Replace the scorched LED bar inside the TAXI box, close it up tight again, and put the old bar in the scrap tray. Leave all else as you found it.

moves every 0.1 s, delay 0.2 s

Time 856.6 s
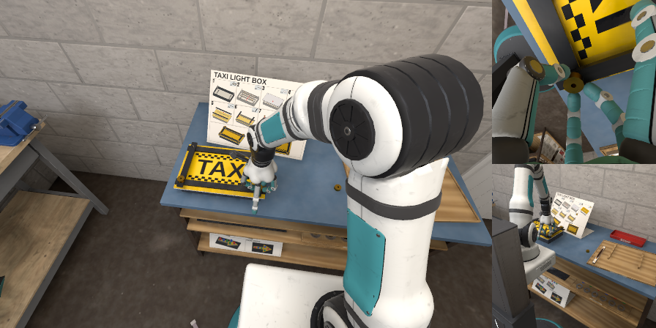C552 R511674361500600500595500531027t500478646i590471645m512517646r487517645l411471645e535536296 E508553

R501499499500447500500t500499501i513495492l484495490
R501499499500447500500i513495491l486495490
R500499499500446500500i511496491m501501500l489496491
R500499499500446500500i509497492l492497494
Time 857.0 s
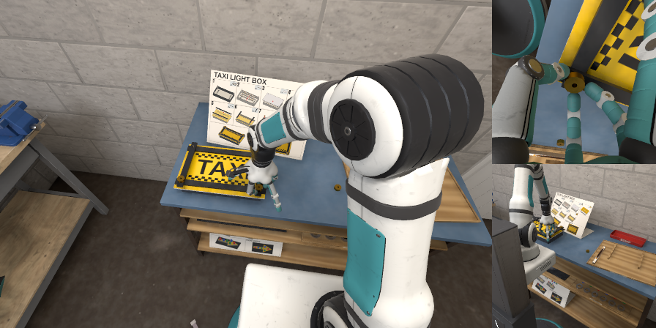C552 R511674361500600500544500590030t500477647i603467637m513518646r487518646l396467636e535536296 E508553

R501499499501447500500i506498495l495498496
R501499499501447500500
R501499499500446500500l499500499
R501499499500446500500r499501500
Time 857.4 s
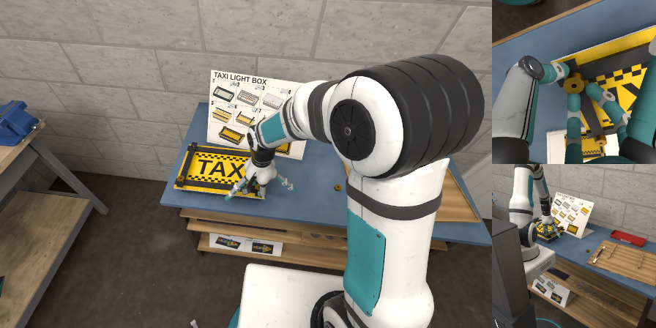C552 R511674361500600501467499594030t500477647i612463629m514519646r487518646l388463630e535536296 E508553

R501499499500447500500
R501499499500447500500
R501499499501446500500
R501499499501446500500
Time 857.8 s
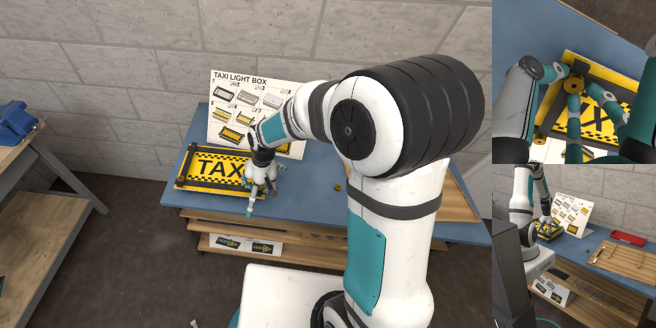C552 R511674361499600500410499543031t500477647i612463630m514519646r486519646l387464629e535536296 E508553

R501499499501447500500
R500499499500447499500
R501499499500447499500
R501499499500446500500
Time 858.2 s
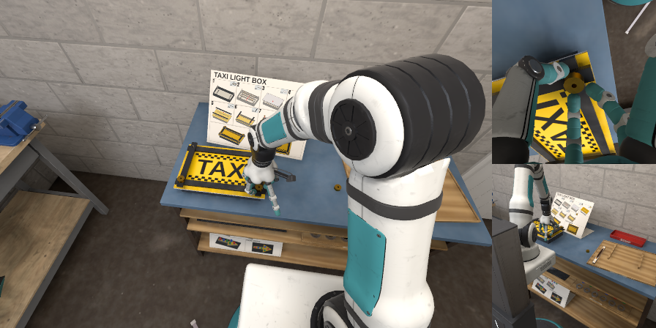C552 R511674361500600500406500465031t500477647i612463630m514519646r486519646l387464629e535536296 E508553

R501499499501446500500
R501499499501447500500
R501499498500447500500
R501499499500447500500
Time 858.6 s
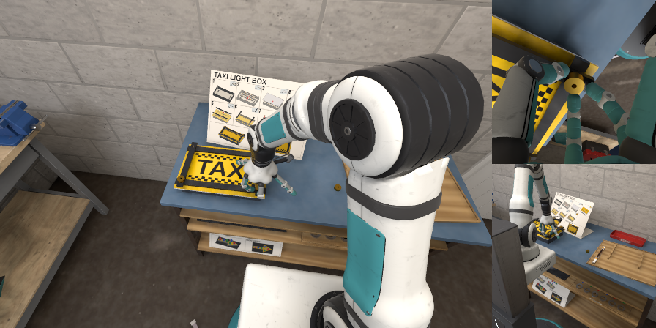C552 R511674361500600501459500409031t500477647i612463630m514519646r486519646l387464629e535536296 E508553

R500499499500460500500
R500499499500481500500
hold
hold
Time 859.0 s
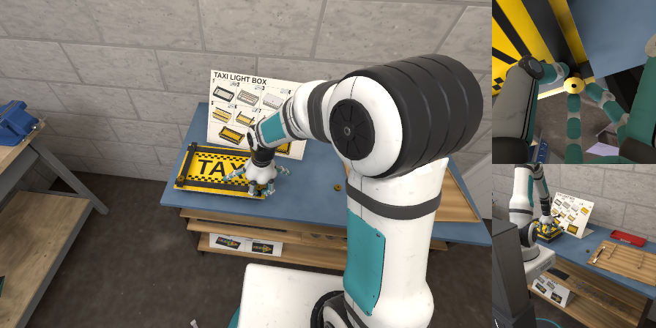C552 R511674361500600500514500401031t500477647i612463630m514519646r486519646l387464629e535536296 E508553

Rt500503500m499499500r501499500
R502499499500502500500t500505500m498496500r503497500
R502499499500503500500t500506499
R501499499501504500500t500504500m497496500r503496500
R501500498501510500500t500500499m497497500r503496500
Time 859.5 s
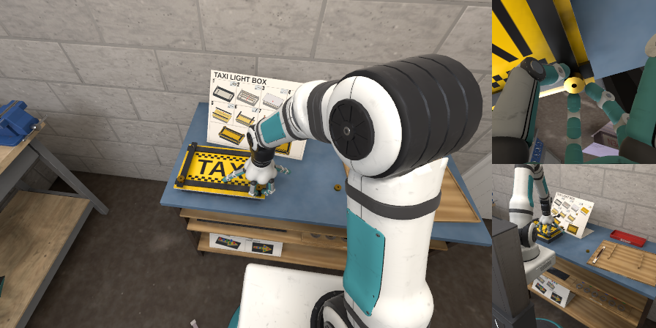C552 R511674361500600500512500401026t500480647i612463630m513517646r487518646l387464629e535536296 E508553

R501499498500518501500t500505497i499500501m498497498r502496498l501500501
R501499499500532501500t500512493i496501503m495494495r505493495l506502505
R501499500500545500500t500515492i494502505m494493494r505492494
R501499499500551500500t500512494i494502505m494494495r504493495l506502505
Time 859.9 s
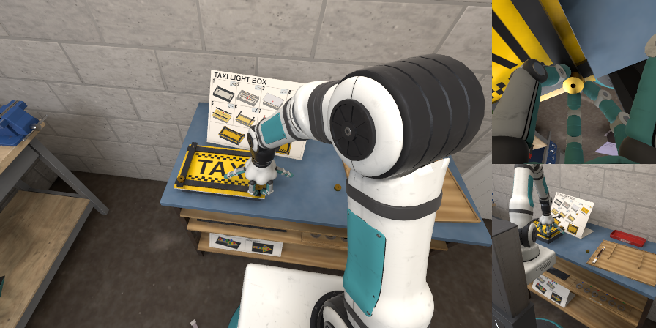C552 R511674361499600500492500400022t500481647i612463630m512514646r489516647l388464630e535536296 E508553

R501499499500552500500t500512493i494502505m493493495r505490494l506502505
R501498499500552500500t500514493i494502505m492491494r506489494l506502505
R500498499500552501500t500513493i494502504l506502504
R500498499500552501500i494502504l506502504
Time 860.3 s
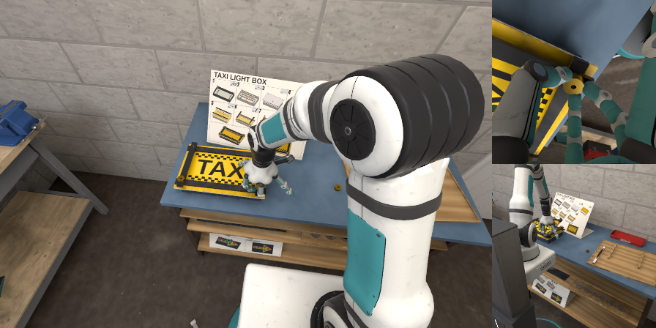C552 R511674361500600500426500432021t500483646i604466636m511515646r489516646l396466636e535536296 E508553

R501499499500552500500i494502504l507502504
R501499500500552500500i493502504l507502504
R501498500500553501500i495502503r506488493l507502504
R501498500500553501500
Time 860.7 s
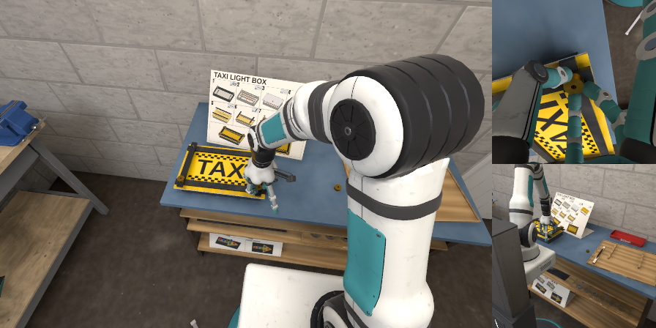C552 R511674361500600501400500503021t500483646i597468641m512514646r489516646l403469641e535536296 E508553

R501499500500552500500i497501501l504501502
R501499500500552500500
R501498500500552501500i497501501m491492494r505489494l502501501
R502498500500553501500
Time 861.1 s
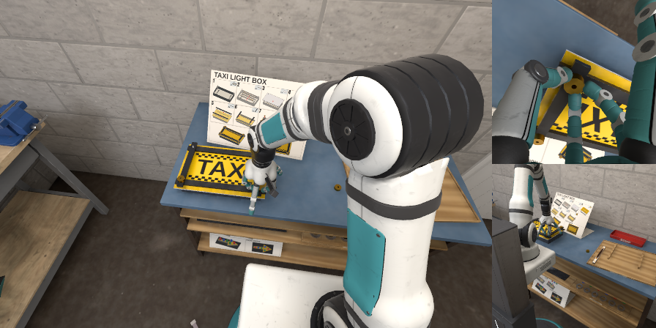C552 R511674361500600500431500572021t500483646i592470644m512514646r490516646l409470645e535536296 E508553

R502499500500553501500
R502499499500552500500
R502498499500552500500
R502499499500552500500
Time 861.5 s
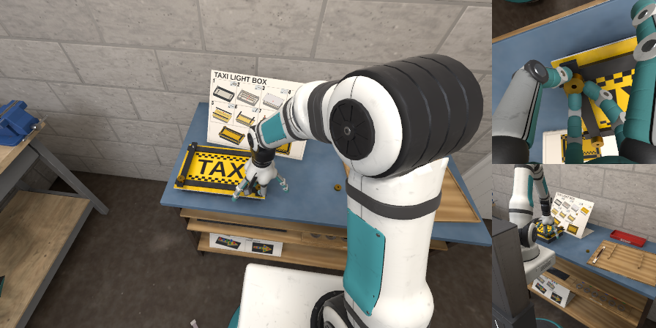C552 R511674361499600500501500600021t500483646i590471645m512514646r490516646l411471645e535536296 E508553

R502499499500552501500
R502498499500553501500
R502498499500553500500
R502499499500552500500
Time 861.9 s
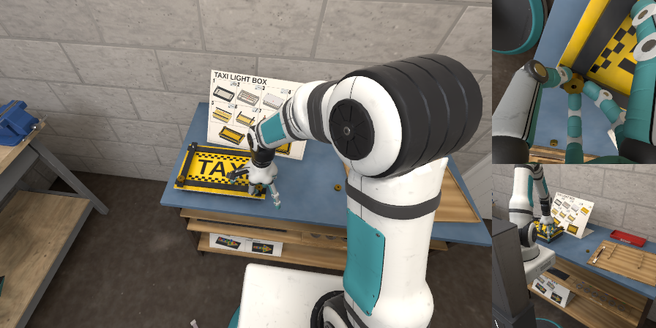C552 R511674361499600501571500571021t500483646i590471645m512514646r490516646l411471645e535536296 E508553

R502499498500552500500
R502499498499552500500
R502499498499552500500
R502499498500553500500
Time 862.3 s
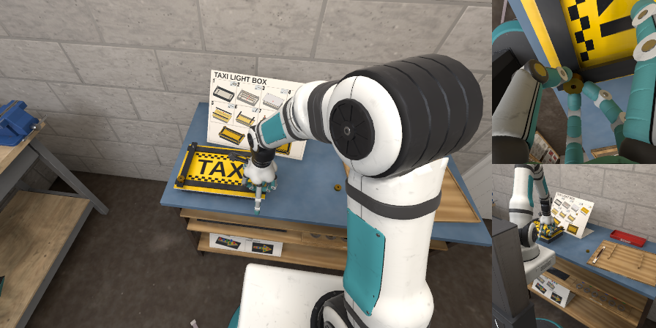C552 R511674361500600501600500501021t500483646i590471645m511514646r489516646l411471645e535536296 E508553

R502498498500553500500
R502498498500552500500
R501499498500539500500
R501499498500518500500
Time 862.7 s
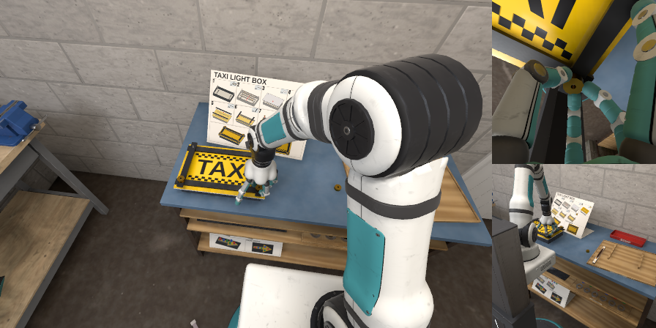C552 R511674361499600500572501431021t500483646i590471645m511514646r489516646l411471645e535536296 E508553

hold
hold
R501498498500498500500t500510495m494495496r504492496
R501498498500493500500t500503499m498498499r501498499
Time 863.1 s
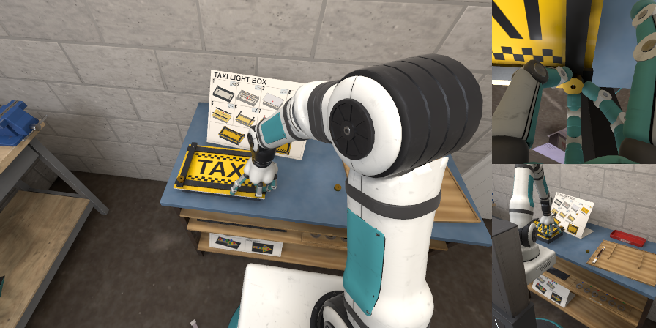C552 R511674361500600500552501415020t500483646i590471645m511514645r489516646l411471645e535536296 E508553

R501498498500475500500t500499500m501500500r500501500
R501498498500457500500m501501500r500501500
R501498498500448500500t500500499
R501499499500446500500t500500499m501501500r499501500
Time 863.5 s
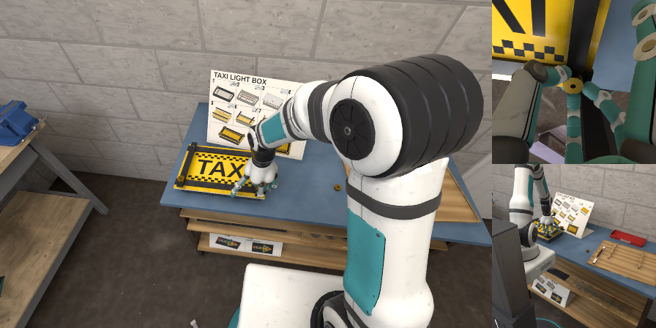C552 R511674361500600500572501430024t500480647i590471645m512515646r488516646l411471645e535536296 E508553

R501499499500446500500t500499499m501502500r499502500
R501499499501446500500r499501500
R501499499501447500500
R501499499500447500500
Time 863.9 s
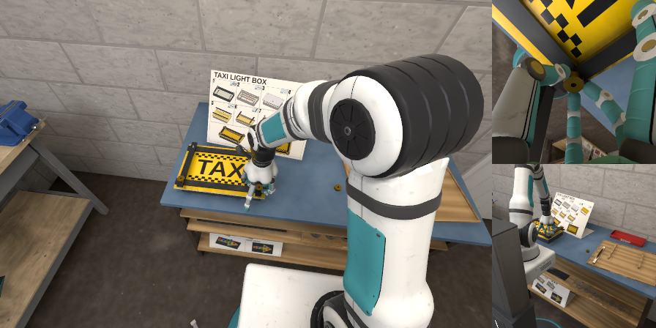C552 R511674361500600500600500502026t500479646i590471645m512517646r487518646l411471645e535536296 E508553

R501499499500446500500
R501499499500446500500t500499500i509497495r500501500l490497495
R501499499500447500500t500498500i515495491m501501500r499501500l487496492
R500499500501447500500t500498501i516495490m501501501l487496492
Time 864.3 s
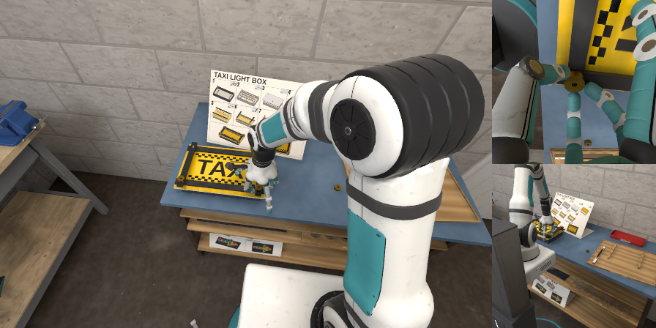C552 R511674361499600500568500573027t500479646i590471644m513517646r487518646l410471645e535536296 E508553

R500499499501447500500i513496490m501501501l489496492
R501499499500446500500i509497493l489496491
R501499499500446500500l492497493
R501499499500447500500i503499497
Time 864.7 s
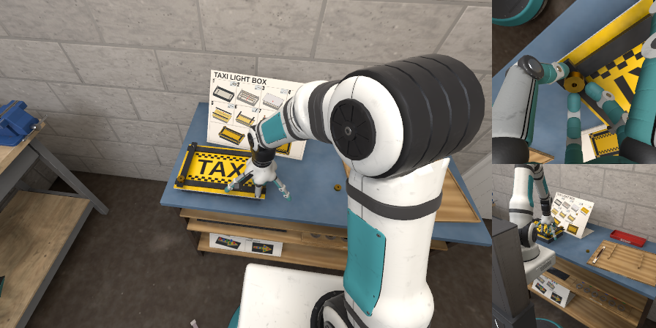C552 R511674361499600500496500600031t500476647i608465633m514519647r486519646l394466635e535536296 E508553

R501499499501447500500
R501499499501446500500i501500499
R501499499501446499500i502499498l499500499
R501499499500447499500
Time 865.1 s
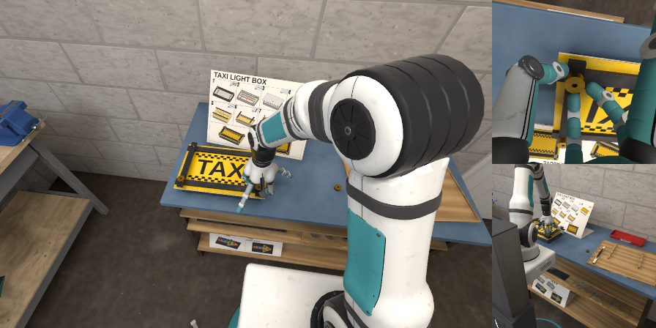C552 R511674361499600500426499567031t500476647i610464632m514519647r486519646l388464630e535536296 E508553

R500499499500447500500i504499497
R500499499500447500500
R501499498501447500500i502500498
R501499498501446500500
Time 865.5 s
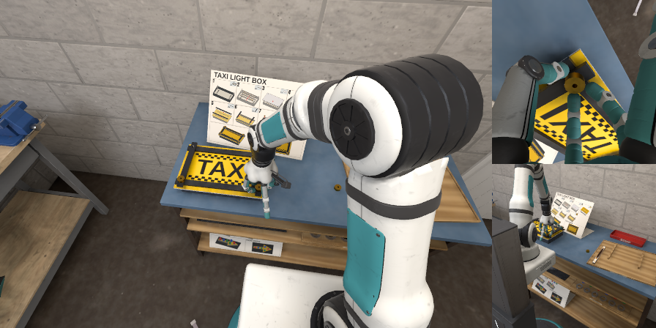C552 R511674361499600500400499495031t500476647i612464630m514519647r486519646l387464629e535536296 E508553

R501499499500446500500
R501499500500447500500
R501499499500447500500
R501499498501446500500
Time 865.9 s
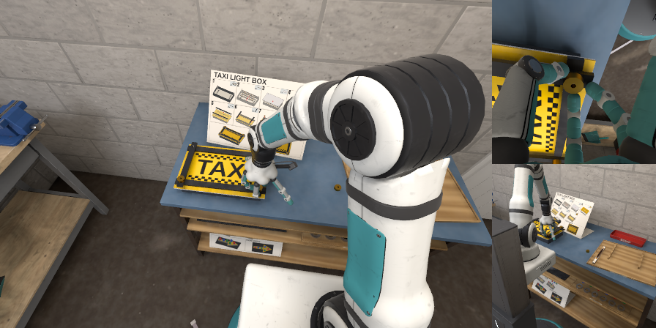C552 R511674361499600500434500425031t500476647i613464629m514519647r486519646l387464629e535536296 E508553

R501499498501447500500
R501499499501461500500
R501499500500482500500
R501499499500495500500
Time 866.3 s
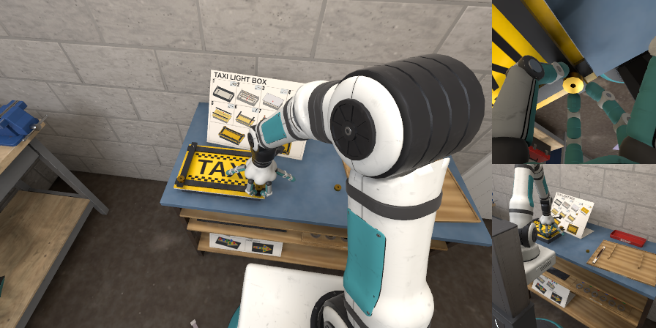C552 R511674361500600500505500400031t500476647i613464629m514519647r486519646l387464629e535536296 E508553

hold
Rt500501500m499500500
R500499499500501500500t500504500m497497500r502498501
Rt500506500m497496500r502497501
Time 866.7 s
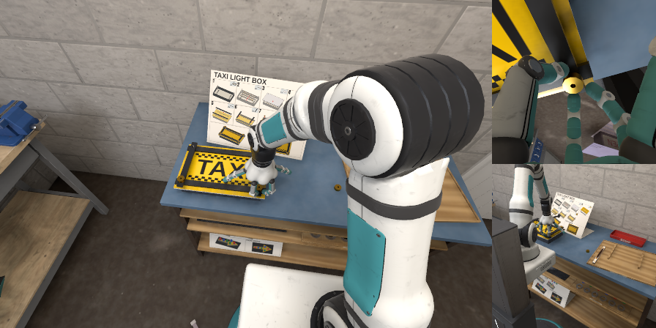C552 R511674361500600500514500401031t500476647i613464629m514519647r486519646l387464629e535536296 E508553

R501499499500502500500t500506500m497495500r503496500
R501499499500503500500t500501499m499499499r501499499
R501499499500508500500t500506496i497500502m497495497r503496497l502501502
R500499499500514500500t500511494i494501505m495492495r505492495l506502505
